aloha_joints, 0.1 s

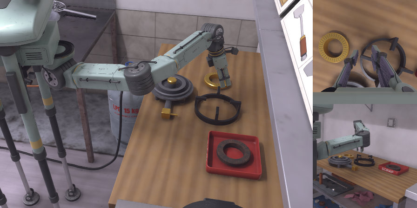R joints 36 102 -83 75 88 -84 -142, 906 26 108, 33 1 -94, 3 -100 0, 36. Torso joints 597. Base. Camera 495 -1111 912, 8 77 -63, 100 -9 2
[0.628, 1.777, -1.450, 1.303, 1.529, -1.471, -2.476, 0.30, 0.597, 0.000, 0.000, 0.000]

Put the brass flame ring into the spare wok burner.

[0.517, 1.757, -1.446, 1.238, 1.510, -1.470, -2.522, 0.30, 0.597, 0.000, 0.000, 0.000]
